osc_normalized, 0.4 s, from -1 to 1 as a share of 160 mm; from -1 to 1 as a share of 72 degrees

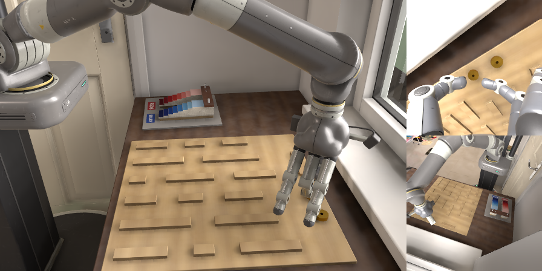R 751 -221 44, -1 0 -100, -51 -86 0, 29, tips 0 -27 158, 30 125 157, 0 25 160, -30 124 157. Camera 549 -877 548, -5 86 -50, 100 4 -2

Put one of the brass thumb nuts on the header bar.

[-0.008, 0.002, -0.122, 0.000, 0.000, 0.000, 0.61, 0.000, 0.000, 0.000, 0.000, 0.000, 0.000, 0.000, 0.000, 0.000, 0.000, 0.000, 0.000]
